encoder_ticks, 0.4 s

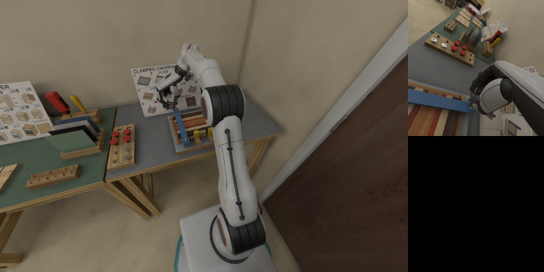R joints 4 34 61 10 93 -112, 722 94 136, 2 1 -100, 28 96 1, 17, tips 21 46 176, 34 85 178, 8 84 178, -15 61 79, -31 59 72. Torso joints 369. Base. Head -19 47. Camera 17 130 595, 65 -22 -73, -33 -94 0
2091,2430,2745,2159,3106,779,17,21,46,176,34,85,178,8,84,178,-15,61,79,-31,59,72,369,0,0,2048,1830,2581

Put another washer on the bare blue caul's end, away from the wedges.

2119,2497,2649,2127,3167,744,2,22,56,174,33,79,176,8,80,175,-15,62,79,-31,59,72,369,0,0,2048,1830,2581
